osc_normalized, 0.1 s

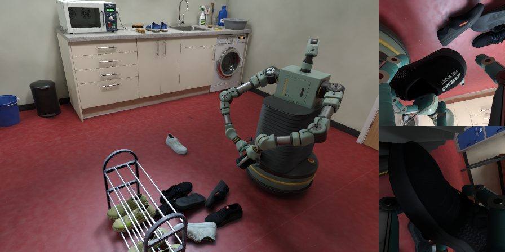R 377 -50 347, 0 90 -43, 81 26 53, 60, tips 0 -34 145, 44 21 146, -27 15 145. L 507 -26 403, -13 -45 -88, 99 -3 -13, 126, tips 0 71 146, 61 -36 147, -61 -35 147. Base. Camera 1673 615 1336, -61 -62 -48, -73 68 6

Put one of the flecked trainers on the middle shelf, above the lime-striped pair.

[0.000, 0.000, 0.000, 0.000, 0.000, 0.000, 0.37, 0.000, 0.000, 0.000, 0.000, 0.000, 0.000, 0.000, 0.000, 0.000, -0.004, -0.015, -0.028, 0.000, 0.000, 0.000, -0.77, 0.000, 0.000, 0.000, 0.000, 0.000, 0.000, 0.000, 0.000, 0.000, 0.000, 0.000, 0.000]
